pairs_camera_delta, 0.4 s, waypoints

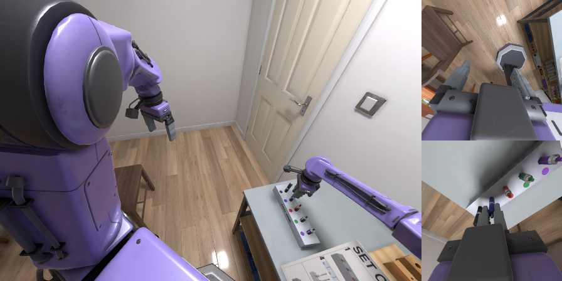R 406 251 666, 0 73 68, -38 63 -68, 14. L -185 -32 531, 0 74 68, 86 35 -37, 94. Base. Camera 759, 0 -73 -68

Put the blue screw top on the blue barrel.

R: position x=+0 y=+1 z=+1 grip=+15 | L: position x=+0 y=+0 z=+0 | base forward=+0 left=+0 turn_left=+0.0
